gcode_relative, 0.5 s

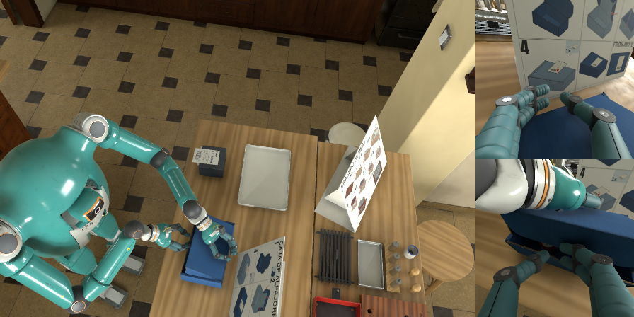R 461 97 885, 63 40 -67, 55 -84 1, 16, tips 0 -17 145, 12 16 147, -12 16 146. L 638 113 867, 81 -27 -53, -21 -96 18, 16, tips 0 17 145, 12 -16 146, -12 -16 146. Base. Camera 793 -366 2356, -17 51 -84, 92 39 5

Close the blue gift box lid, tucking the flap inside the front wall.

T1 G91 G1 X-5.0 Y-1.0 Z-14.1 A0.0 B0.0 C0.0 S20.2
T2 G91 G1 X-0.5 Y-0.8 Z2.3 A2.0 B-9.8 C-0.1 S15.9
T2 M100 (middle) 0.0 -1.2 0.1
